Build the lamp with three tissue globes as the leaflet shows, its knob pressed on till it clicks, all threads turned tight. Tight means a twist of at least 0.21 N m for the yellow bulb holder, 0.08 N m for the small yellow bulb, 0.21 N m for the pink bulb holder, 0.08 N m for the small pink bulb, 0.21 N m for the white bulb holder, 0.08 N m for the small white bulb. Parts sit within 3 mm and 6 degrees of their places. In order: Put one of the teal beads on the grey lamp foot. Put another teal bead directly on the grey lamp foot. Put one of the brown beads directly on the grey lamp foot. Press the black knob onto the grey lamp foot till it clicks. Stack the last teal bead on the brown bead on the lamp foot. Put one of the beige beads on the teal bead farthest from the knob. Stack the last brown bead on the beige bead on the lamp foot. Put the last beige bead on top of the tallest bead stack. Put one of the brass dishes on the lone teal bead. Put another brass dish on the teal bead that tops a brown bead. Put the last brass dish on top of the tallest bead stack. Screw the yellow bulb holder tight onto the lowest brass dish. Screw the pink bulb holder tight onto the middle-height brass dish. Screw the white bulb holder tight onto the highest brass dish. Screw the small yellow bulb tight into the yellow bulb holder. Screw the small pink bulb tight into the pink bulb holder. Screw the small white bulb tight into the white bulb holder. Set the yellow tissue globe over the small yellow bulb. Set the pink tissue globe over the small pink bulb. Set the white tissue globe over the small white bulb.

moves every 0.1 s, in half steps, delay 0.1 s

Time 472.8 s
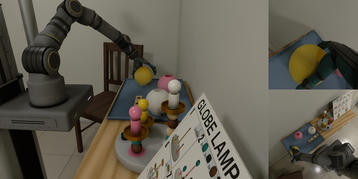C522 R509587519500600500600500500081t512476595i518603595m504603597e431500472

hold
Rt501504503i500496503m500495503
Rt501505503
Ri500496503m500495503
Ri500495503m500496503
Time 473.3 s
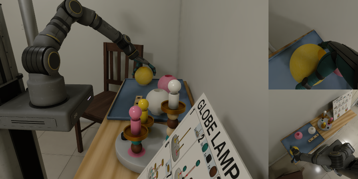C522 R509587519500600500600500500081t513480598i518599598m504598600e431500472

Rt500501501i500495503m500496503
Rt500501501i500495503m500496503
Rt500502502i500495503m500495503
Rt500501500i500501499m500494502
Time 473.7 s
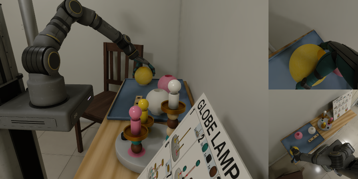C522 R509587519500600500600500500081t513482599i518595601m504594603e431500472

Rt500498499m500494502
Rt500503501i500496502m500499500
Rt500508503i500493503m500499500
Rt500509503i500493503
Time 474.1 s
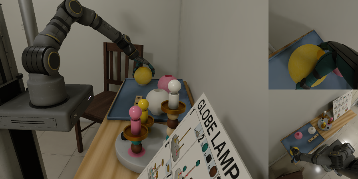C522 R509587519500600500600500500081t513482599i518593602m504592604e431500472

Ri500494502m500496500
Rt499506502m500496501
Rm500496501
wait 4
Re513496491
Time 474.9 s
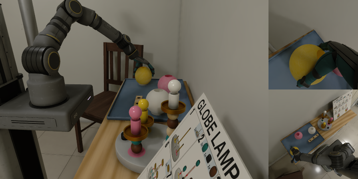C522 R509587519500600500600500500081t513487602i518590603m504590605e431500472

Re522492484
Rt500504501i500495502m500496501
hold
Ri500494502m500496501
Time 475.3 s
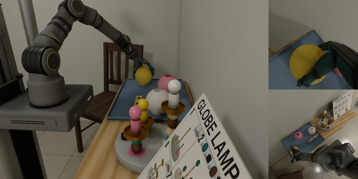C522 R509587518500600500600500500081t513488602i518590604m504589605e434499470

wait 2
R501484494
R500466484
R500450460t499506502i500495502m500495500
R499446434500498500500
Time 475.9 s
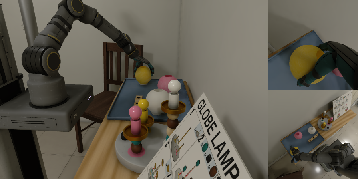C522 R509584518500600500600500500081t513489602i518587604m504587606e433497468

R498444407500490500500
R498446393500482500500
R498448385500476500500
R499452383498472502500
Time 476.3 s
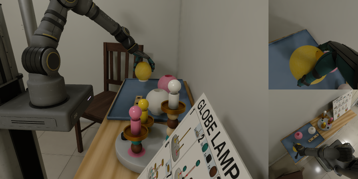C522 R509575504501600500600499505081t512489602i518586605m504585605e430487457

R499454381498470502500t501506502i499496501
R497456381500468502500
R497456381500468500500t501510503i499491501m500493500
R499458379500466500500
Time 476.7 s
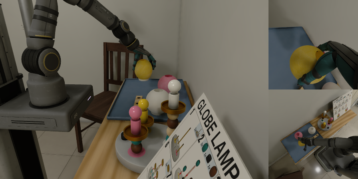C522 R508565480500600500597500526081t513490603i517585605m503584605e426477433

R499460379498466500500
R499460379498464500500
R499460381498462500500
R499462381500460500500
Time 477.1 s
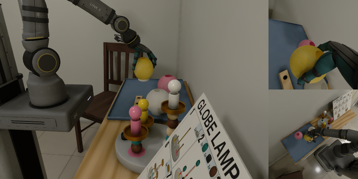C522 R508558459500600500589500545079t513491604i517583605m503582605e419475421

R499464381500462500500
R499464379500462500500
R499466377498464500500
R499468377498464502500
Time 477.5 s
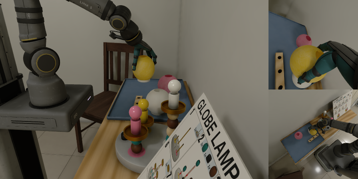C522 R507552437501600501576499564076t513493604i517582605m503582605e417476417

R499470377498464502500t499507502i501496501
R497472377498466502500
R497474377498468500500
R499478379500470500500e601522537
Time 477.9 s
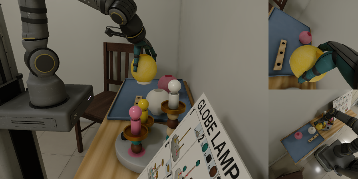C522 R507547418500600500563500578075t513493605i518582606m503581605e422476420

R500484389500474502500e604530525
R500494403500478502500e594532508
R498514427498484502500e571528494
R497532451498490500500
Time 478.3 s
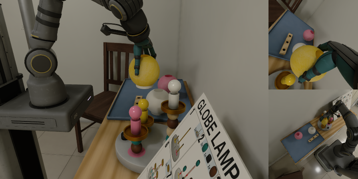C522 R506543398501600500549499587074t513495605i518581606m504581605e439480424

R496548477496494498500
R495556493494498495500
R494562503491500493500
R493566505491500491500
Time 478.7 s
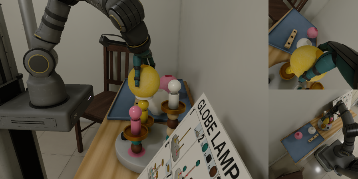C522 R506552392502600498545501589072t513495605i518581606m504580605e445483424

R494566503489500487500
R496560502490500485500
R496550502492500485500
R498538502493500487500i499496500m500497500
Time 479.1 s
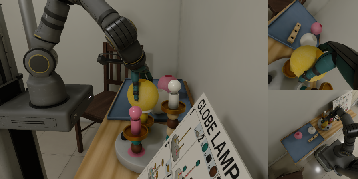C522 R505564393510599492545502589072t513496605i518580606m504580605e444482424

R500522500
Rm500497500
Rt500505501m500497500
R500500500
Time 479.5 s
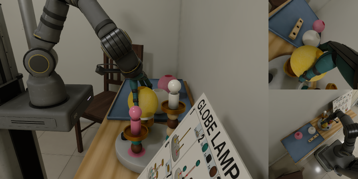C522 R505568393515598490545502589070t513497605i517579606m504579605e444482424

Rm500497500
hold
R498506500e510506505
R498512500502500502500e513508505
R496514502502500504500
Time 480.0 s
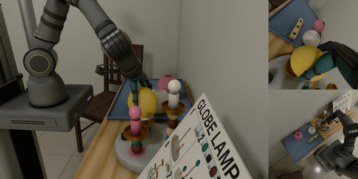C522 R504569393514598490545502589069t513497605i517579606m503579605e445483424

R496510502
R494504503
R492502503t500504501i500497500m500497500
R494500503502500502500
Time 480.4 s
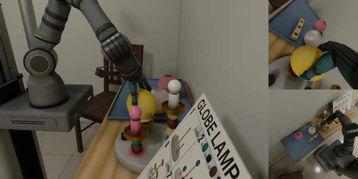C522 R503570394513599491545502589069t513497605i517579606m503578605e445483424

R496500502503500506500
R502502498505500511500
R507502495508500515500
R511504493508500517500
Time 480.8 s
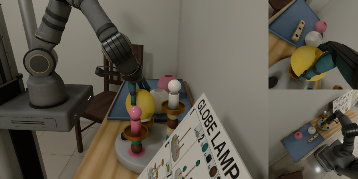C522 R503570394508600494545502589069t513497605i517578605m503578605e448484424

R513504493510500517500
R513506495508500517500
R511508495506500515500
R509508495505500509500t500505500
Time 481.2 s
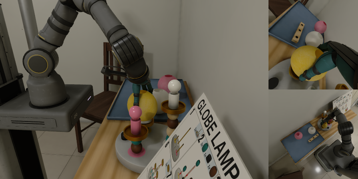C522 R505571393497600499545503589068t513498606i517578605m503578605e454489423

R506508497
Ri500497500m500497500
Rt499505500i500496500
Rm500496500
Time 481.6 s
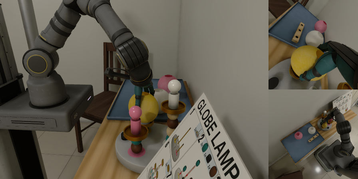C522 R505572393495600500545502590066t513498605i517577605m503577606e456490423

Rt500506501i500496501m500496500
Rm500496500
Rt500507501i500496500
Rt500504500i500498500m500498500
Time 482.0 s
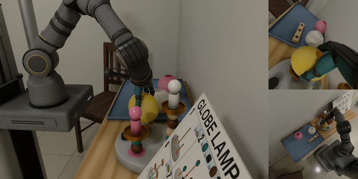C522 R505572393496600500545502590065t512499605i517576606m503576606e456490423

Rt500501500i500500499m500499500
Rt500499500i500501500m500501500
Rt500498500i500502500m500502500
Rt500498500i500503500m500503500
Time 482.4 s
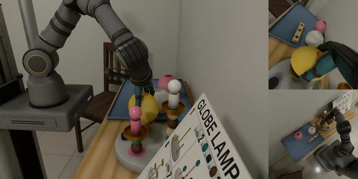C522 R505572393496600500545502590067t512497605i517577605m503577606e456490423

Rt500497500i500503500m500503500
Rt500493498i500509499m500511499
Rt500486494i500513497m500516497
Rt500481490i500517493m500518493
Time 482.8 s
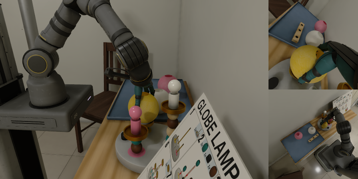C522 R505572393496600500545502590081t512491604i517585605m503585605e456490423

Rt501484490i500515491m500515492
Rt500493495
Rt500499499m500504497
R502492498
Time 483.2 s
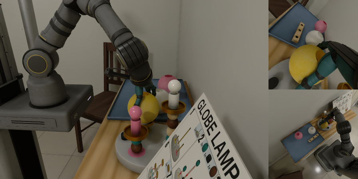C522 R505572393496600500545502590081t513475595i517602596m503603597e456490423

R502474498
R502452498
R502434500
R505428507e475482509
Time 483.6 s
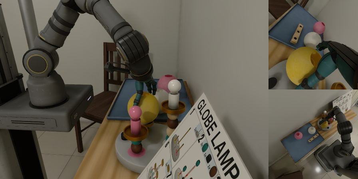C522 R506565393496600500545502590081t513475595i517602595m503603597e453488423

R512436523
R519452544
R528466572500502500500
R534476592500504500500
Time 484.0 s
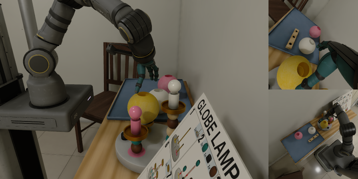C522 R508556398496600500545502589081t513475595i517602595m503603597e449485425

R539486607500504498500
R540494613500504498500e476492532
R542500615500504498500e484496534
R542504615500506498500e490500535
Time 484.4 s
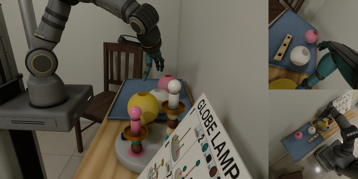C522 R515554417496600500547502588081t513475595i517602595m503603597e444483430

R542508615
R542512615502506496500
R542516615502506496500
R542518615500506496500
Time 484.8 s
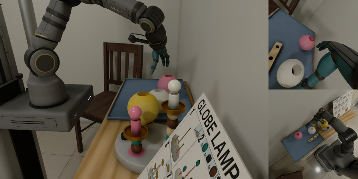C522 R524556440497600500550501586081t513475595i517602595m503603597e444484437

R542522615500506496500e515522546
R540524613
R540528613500506496500
R540532609
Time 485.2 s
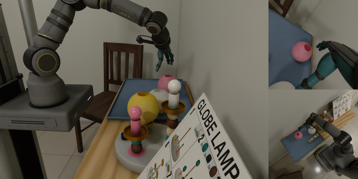C522 R531560461499600500553501585081t513475595i517602595m503603597e447488446

R537538603500504498500
R533544586500504498500
R522550557
R513546530e516526522
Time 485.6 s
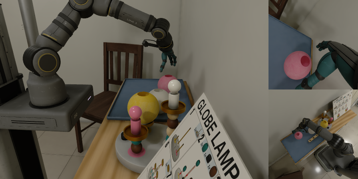C522 R536567476499600499555501583081t513475595i517602595m503603597e450493451

R505530511
hold
hold
hold
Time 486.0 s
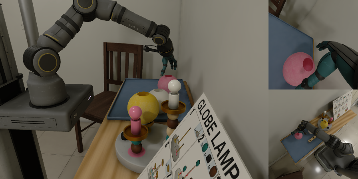C522 R537572479500600499555501583081t513475595i517602595m503603597e452497454

R502522496
R505544494
R505562494
R502562496
R500554498
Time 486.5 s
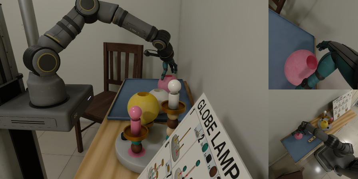C522 R538578479500600499555501583081t513475595i517602595m503603597e455499454

R500542498
R500524498
hold
hold
